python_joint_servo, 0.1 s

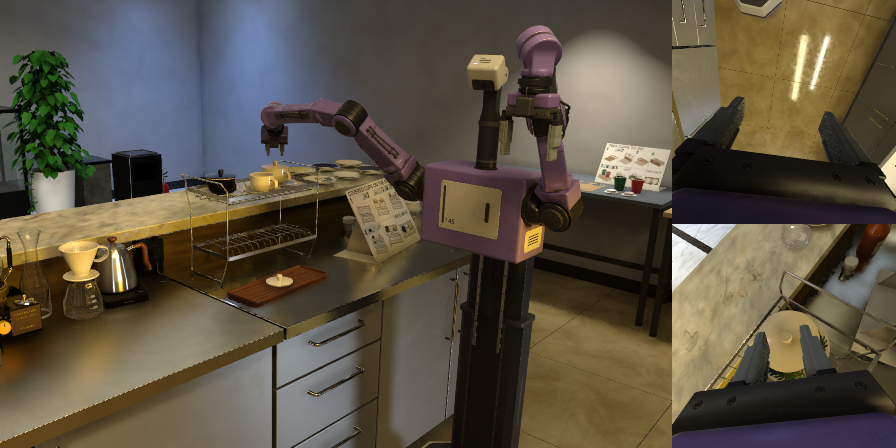R joints 142 23 -87 73 17 -63 -104, 134 -826 412, -50 -50 -71, -70 71 -1, 40. L joints 158 -5 -30 50 76 -148 40, 482 329 581, 0 0 -100, 0 100 0, 94. Torso joints 840. Base. Camera 1756 925 773, -72 -64 -26, -67 74 3
right.servo_j([2.486, 0.399, -1.513, 1.277, 0.288, -1.106, -1.812])
right.gripper.move(0.040)
left.servo_j([2.764, -0.093, -0.520, 0.872, 1.329, -2.578, 0.692])
left.gripper.move(0.094)
torso.move(0.840)
base.move(0.000, 0.000, 0.000)

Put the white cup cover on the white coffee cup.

right.servo_j([2.436, 0.244, -1.472, 1.366, 0.334, -1.200, -1.711])
left.servo_j([2.762, -0.091, -0.520, 0.869, 1.329, -2.579, 0.693])
